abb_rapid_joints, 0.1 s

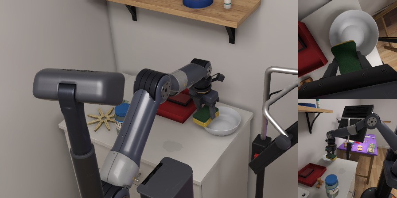R joints 88 58 48 -2 67 13, 77 -637 93, -3 -13 -99, -99 17 1, 55. Torso joints 503. Camera -651 666 1262, 49 -64 -59, -83 -56 -9
MoveAbsJ [87.8,58.1,47.9,-2.0,66.7,12.7], vmax, fine, tool0;
g_MoveTo 55.3;
Set_torso [503.4];

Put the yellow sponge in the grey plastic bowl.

MoveAbsJ [90.3,63.5,37.9,-1.8,71.0,10.0], vmax, fine, tool0;
g_MoveTo 49.0;
